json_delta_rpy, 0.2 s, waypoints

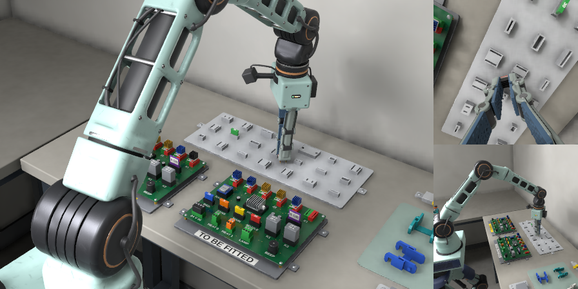R 592 53 34, 0 0 -100, 68 73 0, 13. Base. Camera -336 -493 749, 66 51 -55, 63 -78 3

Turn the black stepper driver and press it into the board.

{"arm": {"position": {"x": 0.1, "y": 0.0, "z": 0.2}, "rotation": {"roll": 0.0, "pitch": -0.1, "yaw": 0.0}, "grip": 0.05}, "base": {"forward": 0.1, "left": -0.2, "turn_left": 0.0}}
